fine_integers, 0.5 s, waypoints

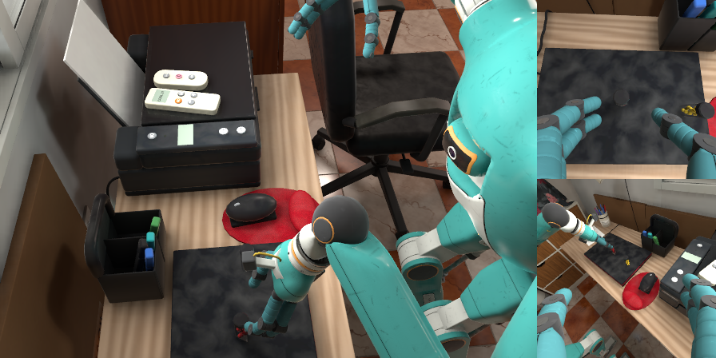R 374 -141 355, 47 62 -62, 69 -70 -17, 126, tips 0 -75 146, 12 74 147, -12 74 147. L 533 221 130, 47 -2 -88, -3 -100 0, 59, tips 0 39 146, 12 -38 147, -12 -38 147. Camera 550 596 883, -6 -64 -77, -100 9 0
37355,-14105,35511,-23231,-8497,-10051,12610,0,-7488,14559,1152,7362,14675,-1151,7362,14675,53295,22057,12998,30381,-435,7509,5929,0,3856,14580,1152,-3783,14665,-1151,-3783,14665

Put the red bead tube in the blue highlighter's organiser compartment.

37353,-14090,35512,-23230,-8497,-10047,12610,0,-7487,14559,1152,7360,14675,-1151,7361,14675,55028,22550,10245,30378,-440,7510,4074,0,2817,14585,1151,-2862,14670,-1151,-2862,14670
